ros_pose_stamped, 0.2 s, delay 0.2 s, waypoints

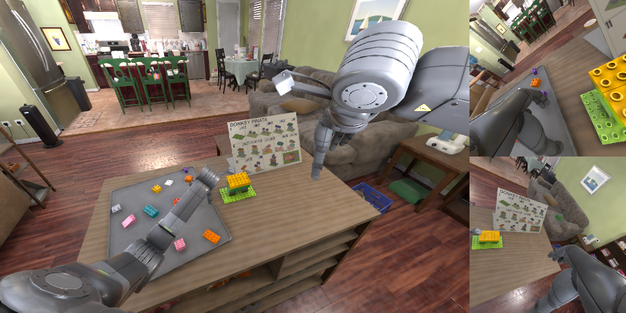R 437 7 427, 0 0 -100, 100 0 0, 96, tips 15 -12 123, 21 106 124, 4 106 125, -13 107 122, -28 104 102. L 510 399 40, 0 0 -100, -52 -85 0, 76, tips 16 -1 124, 24 -92 125, 7 -92 126, -10 -40 66, -21 -39 60. Base. Camera 73 39 661, 73 35 -59, 43 -90 0
right_pose: {position: {x: 0.4374, y: 0.0072, z: 0.4267}, orientation: {x: -0.707, y: -0.707, z: 0.002, w: 0.000}}
right_gripper: {position: 0.0960}
right_thumb: {thumb_x: 0.0149, thumb_y: -0.0120, thumb_z: 0.1231}
right_index: {index_x: 0.0211, index_y: 0.1056, index_z: 0.1242}
right_middle: {middle_x: 0.0039, middle_y: 0.1063, middle_z: 0.1253}
right_ring: {ring_x: -0.0125, ring_y: 0.1067, ring_z: 0.1216}
right_little: {little_x: -0.0282, little_y: 0.1043, little_z: 0.1022}
left_pose: {position: {x: 0.5101, y: 0.3990, z: 0.0402}, orientation: {x: 0.962, y: -0.272, z: -0.002, w: 0.001}}
left_gripper: {position: 0.0758}
left_thumb: {thumb_x: 0.0161, thumb_y: -0.0010, thumb_z: 0.1244}
left_index: {index_x: 0.0239, index_y: -0.0916, index_z: 0.1252}
left_middle: {middle_x: 0.0066, middle_y: -0.0922, middle_z: 0.1259}
left_ring: {ring_x: -0.0098, ring_y: -0.0402, ring_z: 0.0659}
left_little: {little_x: -0.0212, little_y: -0.0390, little_z: 0.0596}
base: {forward: 0.0000, left: 0.0000, turn_left: 0.000}

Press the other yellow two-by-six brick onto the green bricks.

right_pose: {position: {x: 0.4371, y: 0.0068, z: 0.4269}, orientation: {x: -0.707, y: -0.707, z: 0.002, w: 0.000}}
left_pose: {position: {x: 0.5064, y: 0.4022, z: 0.0597}, orientation: {x: 0.963, y: -0.270, z: 0.004, w: -0.001}}
left_gripper: {position: 0.0762}
left_thumb: {thumb_x: 0.0150, thumb_y: -0.0011, thumb_z: 0.1244}
left_index: {index_x: 0.0240, index_y: -0.0915, index_z: 0.1251}
left_middle: {middle_x: 0.0066, middle_y: -0.0923, middle_z: 0.1250}
left_little: {little_x: -0.0209, little_y: -0.0389, little_z: 0.0596}
base: {forward: -0.0002, left: 0.0002, turn_left: 0.000}
